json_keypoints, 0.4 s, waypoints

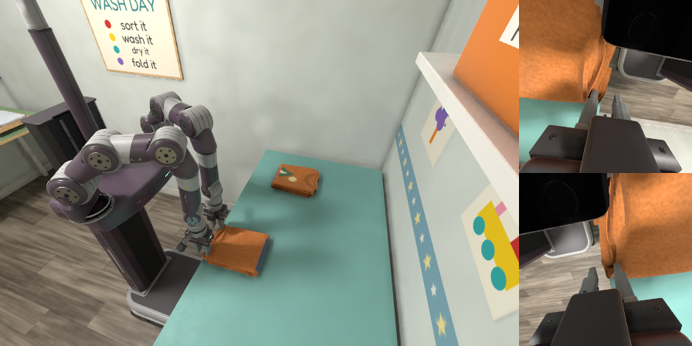R 341 -61 813, 1 0 -100, 100 -1 1, 31. L 342 70 816, 0 0 -100, -100 1 0, 28. Base. Camera 729 -524 1662, -24 74 -63, 95 31 0
{"right": {"points": [340.4, -61.5, 933.3, 315.7, -60.9, 813.1, 366.6, -61.5, 813.5]}, "left": {"points": [342.0, 70.1, 936.2, 317.5, 70.5, 816.2, 365.7, 70.1, 816.1]}, "base": [0.0, 0.0, 0.000]}

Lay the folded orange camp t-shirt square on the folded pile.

{"right": {"points": [342.9, -64.5, 978.0, 308.6, -64.0, 857.8, 378.4, -64.3, 858.2]}, "left": {"points": [344.2, 72.5, 980.1, 308.7, 72.9, 860.2, 378.8, 72.2, 860.0]}}
